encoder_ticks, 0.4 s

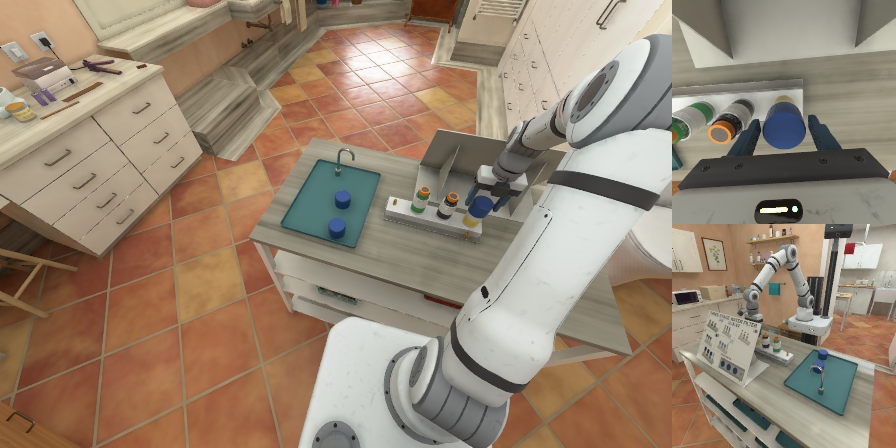R joints 14 30 103 0 48 169, 574 -126 980, -1 0 -100, -4 -100 0, 68. Torso joints 529. Camera -6 169 1551, 56 15 -81, 26 -96 0
2204,2391,3215,2046,2592,3966,68,529

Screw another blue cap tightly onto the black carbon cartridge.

2190,2350,3212,2045,2636,3914,68,529
